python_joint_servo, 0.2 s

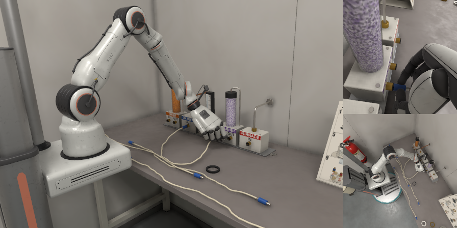R joints -5 37 108 129 -44 -4, 684 -72 33, 44 8 -90, -14 -98 -16, 0, tips 20 51 154, 26 80 156, 9 64 88, -15 62 79, -32 59 72. Torso joints 506. Base. Camera -276 -924 549, 60 75 -29, 77 -64 -5
arm.servo_j([-0.079, 0.653, 1.877, 2.256, -0.763, -0.066])
arm.gripper.move(0.000)
arm.move_thumb(0.020, 0.051, 0.154)
arm.move_index(0.026, 0.080, 0.156)
arm.move_middle(0.009, 0.064, 0.088)
arm.move_ring(-0.015, 0.062, 0.079)
arm.move_little(-0.032, 0.059, 0.072)
torso.move(0.506)
base.move(0.000, 0.000, 0.000)

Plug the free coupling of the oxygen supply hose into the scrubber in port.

arm.servo_j([-0.062, 0.634, 1.915, 2.166, -0.696, -0.084])
arm.move_thumb(0.028, 0.077, 0.139)
arm.move_index(0.031, 0.056, 0.141)
arm.move_ring(-0.015, 0.062, 0.078)
arm.move_little(-0.031, 0.060, 0.071)
